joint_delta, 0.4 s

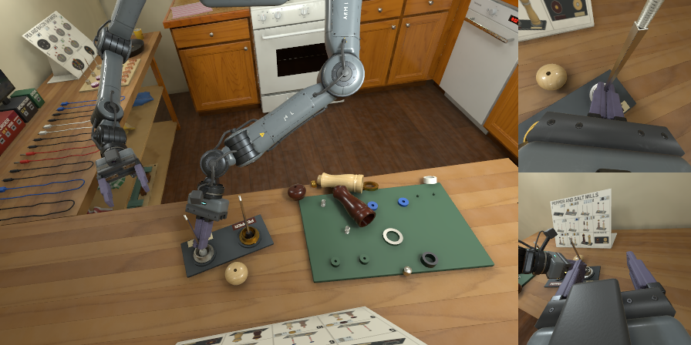R joints 15 42 -41 87 -9 15 38, 581 -171 186, 70 69 -18, 70 -71 0, 78. L joints 37 12 -76 67 5 -49 -112, 605 8 60, 70 -7 -71, -10 -99 0, 5. Torso joints 701. Base. Camera 898 328 686, -64 -28 -71, -29 95 -11

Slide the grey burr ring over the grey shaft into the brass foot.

L500500500500500500500513
